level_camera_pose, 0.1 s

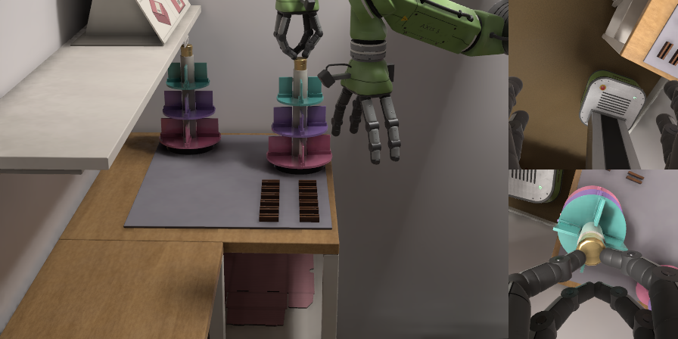R 92 445 1815, 0 100 -1, -95 0 -32, 12, tips 17 -14 145, 18 14 145, -18 5 145, -18 -4 145. L 188 488 1337, 0 100 0, -36 0 93, 126, tips 18 74 147, 18 -74 147, -18 -74 147, -18 74 147. Base. Camera 721, 0 37 93, 100 1 0
R523611704500600499405500468012t500500500i500500500m500500500r500500500 L547622584500600500464500593126t500500500i500500500m500500500r500500500 B500500500

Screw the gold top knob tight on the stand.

R525613704500600500400500497000t501526486i500462476m500464473r500536472
